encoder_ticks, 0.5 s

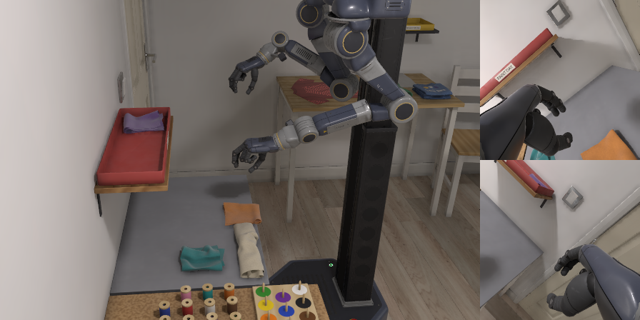R joints 27 -24 8 138 41 -76 -44, 334 -231 324, 25 6 -97, 93 25 26, 40, tips 15 19 124, 24 74 125, 6 74 125, -10 41 66, -21 39 60. L joints 9 -39 -8 111 25 -12 -33, 362 154 192, 44 -4 -90, -89 9 -44, 36, tips 15 -21 124, 23 -72 126, 6 -73 125, -10 -40 66, -21 -39 59. Torso joints 760. Base. Camera 514 1616 942, -8 -89 -44, -100 9 0
2356,1772,2139,3618,2509,1180,1542,40,15,19,124,24,74,125,6,74,125,-10,41,66,-21,39,60,2149,1608,1955,3312,2332,1917,1675,36,15,-21,124,23,-72,126,6,-73,125,-10,-40,66,-21,-39,59,760,0,0,2048

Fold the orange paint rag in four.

2356,1772,2139,3618,2509,1180,1542,40,15,20,124,24,74,125,6,75,125,-10,41,65,-21,39,60,1923,1621,2001,3029,2383,2302,1748,34,15,-21,124,23,-71,126,6,-72,125,-10,-40,66,-21,-39,59,760,0,0,2048
